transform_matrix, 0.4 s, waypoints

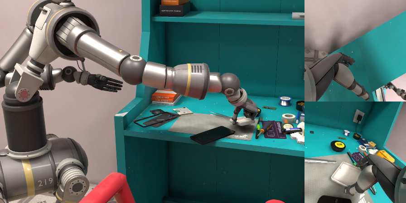R 695 -599 787, 3 28 -96, 99 -12 0, 38, tips 12 3 105, 13 71 105, 5 37 53, -8 34 48, -18 34 43. L 411 -43 828, 37 -93 4, -85 -32 43, 81, tips 13 10 103, 18 -89 104, 3 -89 105, -11 -90 102, -24 -88 86. Camera -230 -1834 1407, 39 86 -34, 90 -43 -3
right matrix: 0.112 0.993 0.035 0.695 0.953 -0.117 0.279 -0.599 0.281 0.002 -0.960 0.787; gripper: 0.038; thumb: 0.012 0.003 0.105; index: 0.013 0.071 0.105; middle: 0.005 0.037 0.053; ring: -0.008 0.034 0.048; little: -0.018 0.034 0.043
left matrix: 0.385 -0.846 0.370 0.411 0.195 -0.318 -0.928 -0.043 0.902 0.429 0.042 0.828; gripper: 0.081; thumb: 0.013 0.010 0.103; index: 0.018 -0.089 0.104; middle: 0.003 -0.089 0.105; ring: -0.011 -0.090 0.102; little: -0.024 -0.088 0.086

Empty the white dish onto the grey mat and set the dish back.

right matrix: 0.117 0.993 -0.001 0.688 0.992 -0.117 -0.041 -0.593 -0.041 0.003 -0.999 0.797; gripper: 0.023; thumb: 0.013 0.016 0.105; index: 0.014 0.058 0.104; middle: 0.005 0.038 0.053; ring: -0.009 0.035 0.047; little: -0.018 0.035 0.042
left matrix: 0.387 -0.844 0.371 0.411 0.193 -0.319 -0.928 -0.043 0.902 0.430 0.039 0.828
